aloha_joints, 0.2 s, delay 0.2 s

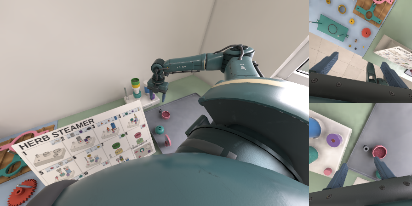R joints 89 73 -104 103 -94 75 -84, 423 -390 135, 1 0 -100, -91 -41 -1, 68. L joints -25 130 36 88 126 -95 21, 437 367 434, 0 0 -100, 0 -100 0, 110. Torso joints 448. Base. Head -43 46. Camera 88 -55 577, 51 -48 -72, -68 -73 0
[-0.442, 2.269, 0.637, 1.539, 2.191, -1.657, 0.368, 1.00, 1.560, 1.275, -1.812, 1.796, -1.637, 1.313, -1.460, 0.62, 0.448, 0.000, 0.000, 0.000, -0.749, 0.798]

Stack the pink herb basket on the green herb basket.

[-0.442, 2.269, 0.637, 1.539, 2.190, -1.657, 0.368, 1.00, 1.410, 1.400, -1.884, 1.924, -1.778, 1.129, -1.429, 0.62, 0.448, 0.000, 0.000, 0.000, -0.749, 0.798]
